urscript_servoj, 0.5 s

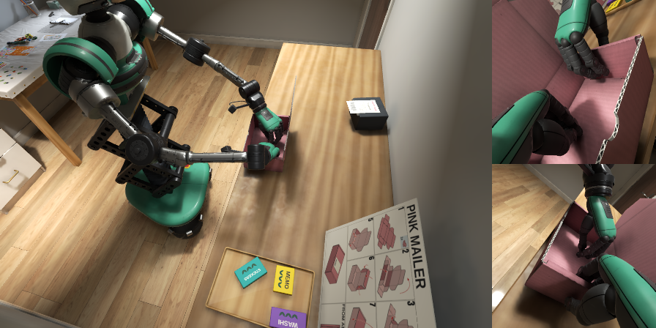R joints 56 34 -28 54 83 -85 -78, 591 -282 835, 2 8 -100, 23 97 8, 5, tips 15 39 123, 21 58 125, 5 61 125, -12 63 121, -27 65 109. L joints 64 -3 -63 52 47 -42 0, 618 -158 816, 13 -13 -98, -66 73 -18, 0, tips 11 -51 120, 18 -49 124, 2 -51 124, -13 -51 122, -27 -53 109. Torso joints 243. Base. Camera 616 -870 1591, -9 61 -79, 100 7 -6
servoj([0.9758, 0.5986, -0.4822, 0.9435, 1.4546, -1.4904, -1.3578]) # right
rq_move(241) # right
set_thumb([0.015, 0.039, 0.123]) # right
set_index([0.021, 0.058, 0.125]) # right
set_middle([0.005, 0.061, 0.125]) # right
set_ring([-0.012, 0.063, 0.121]) # right
set_little([-0.027, 0.065, 0.109]) # right
servoj([1.1186, -0.0564, -1.0972, 0.9036, 0.8165, -0.7275, -0.0077]) # left
rq_move(255) # left
set_thumb([0.011, -0.051, 0.120]) # left
set_index([0.018, -0.049, 0.124]) # left
set_middle([0.002, -0.051, 0.124]) # left
set_ring([-0.013, -0.051, 0.122]) # left
set_little([-0.027, -0.053, 0.109]) # left
set_torso([0.243])
set_base([0.000, 0.000, 0.0000])

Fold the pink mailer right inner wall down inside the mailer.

servoj([1.0805, 0.6260, -0.4895, 0.9518, 1.4583, -1.6312, -1.3489]) # right
rq_move(209) # right
set_thumb([0.015, 0.031, 0.123]) # right
set_index([0.021, 0.066, 0.126]) # right
set_middle([0.005, 0.068, 0.125]) # right
set_ring([-0.012, 0.071, 0.121]) # right
set_little([-0.028, 0.072, 0.109]) # right
servoj([1.1305, -0.0487, -1.1428, 0.8966, 0.8420, -0.7154, 0.0131]) # left
set_thumb([0.014, -0.051, 0.119]) # left
set_index([0.022, -0.049, 0.125]) # left
set_middle([0.003, -0.049, 0.125]) # left
set_torso([0.242])
set_base([0.000, 0.000, 0.0003])
